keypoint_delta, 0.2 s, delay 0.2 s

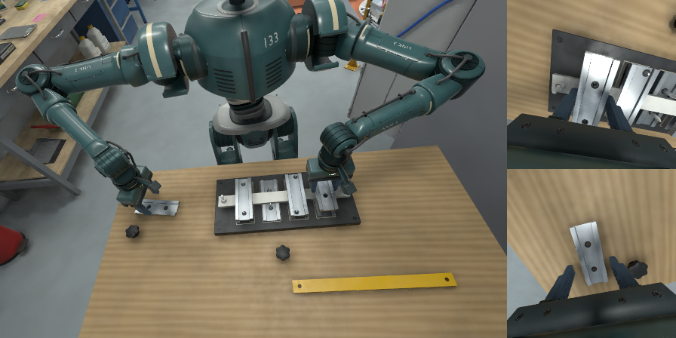R -385 647 339, 0 100 0, -11 0 -99, 64. L 148 624 349, 0 100 0, -100 0 -5, 51. Base. Camera 1601, -8 82 56, 100 9 0

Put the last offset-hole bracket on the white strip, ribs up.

R500514501499500500500500500 L502502500509499500487501500 B500500500
